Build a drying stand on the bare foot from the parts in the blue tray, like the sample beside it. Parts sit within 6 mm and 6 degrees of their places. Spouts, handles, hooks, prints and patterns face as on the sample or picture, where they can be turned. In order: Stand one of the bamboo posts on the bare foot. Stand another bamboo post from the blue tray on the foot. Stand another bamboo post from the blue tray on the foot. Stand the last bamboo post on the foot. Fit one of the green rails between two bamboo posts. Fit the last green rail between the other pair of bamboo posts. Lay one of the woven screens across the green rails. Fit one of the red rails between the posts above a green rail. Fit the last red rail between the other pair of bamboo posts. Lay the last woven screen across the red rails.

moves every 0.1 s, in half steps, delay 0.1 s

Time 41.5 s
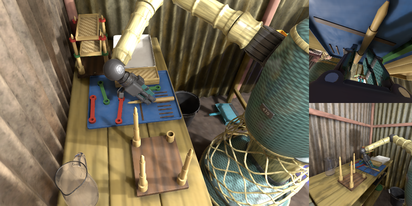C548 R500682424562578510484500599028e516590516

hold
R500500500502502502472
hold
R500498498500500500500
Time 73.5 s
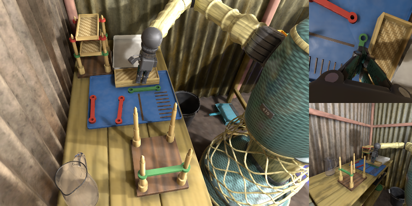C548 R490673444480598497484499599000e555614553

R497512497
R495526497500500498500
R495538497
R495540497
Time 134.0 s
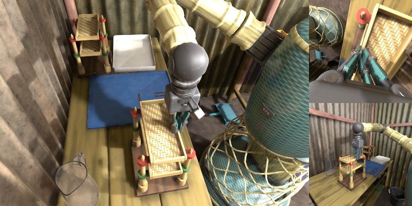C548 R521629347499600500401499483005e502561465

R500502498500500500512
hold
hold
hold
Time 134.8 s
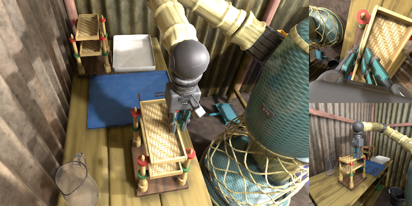C548 R521628347499600500401499483018e503561465

R525420524490500510525
R546430543482500518500
R561448557479500522500
R568464562478500524500e543488590
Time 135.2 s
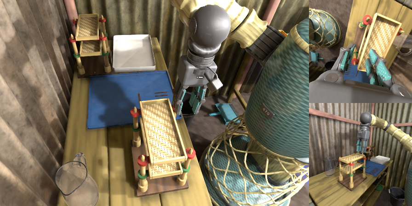C548 R528611354489599490402488483043e509554475

R564478560481500520500e541496581
R558486554486500515500e534500567
R544490541492500510500
R527494525
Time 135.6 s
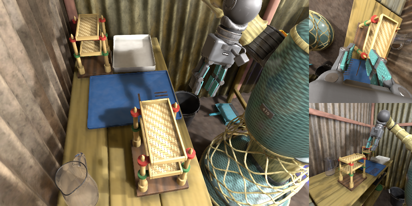C548 R540607365476595478405473486043e518552492

R514498511500500500500
R505500503
R502498500
hold
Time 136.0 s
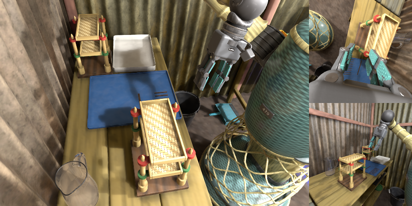C548 R544606369474594477405471486043e520551496

hold
hold
hold
hold
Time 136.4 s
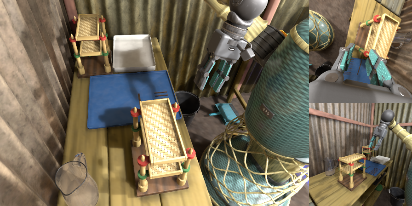C548 R544606369474594477405471486043e520551496

hold
hold
hold
hold
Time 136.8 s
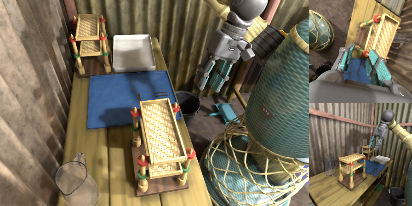C548 R544606369475594477405471486043e520551496

done
